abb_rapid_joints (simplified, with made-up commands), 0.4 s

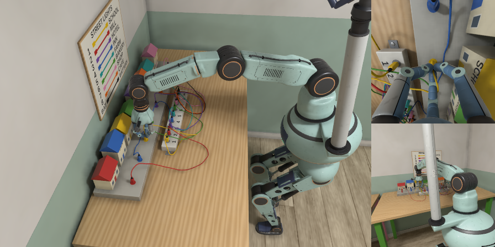R joints -14 59 40 -3 71 44, 649 169 828, 1 0 -100, 87 -50 1, 3, tips 0 -8 146, 8 5 146, -10 5 146. Torso joints 211. Base. Camera 331 1077 1790, 11 -71 -69, -99 -13 -2
MoveAbsJ [-14.1,59.1,39.6,-2.5,70.7,44.4], v10, fine, tool0;
g_MoveTo 3.3;
Set_thumb [0.0,-8.2,145.9];
Set_index [8.1,4.8,146.3];
Set_middle [-10.1,5.0,145.8];
Set_torso [210.6];
Set_base [0.0,0.0,0.0];

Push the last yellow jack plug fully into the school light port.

MoveAbsJ [-14.1,58.9,39.2,-2.5,71.5,44.3], v20, fine, tool0;
g_MoveTo 29.4;
Set_thumb [0.0,-21.7,147.0];
Set_index [19.1,11.0,146.4];
Set_middle [-21.0,12.1,146.7];
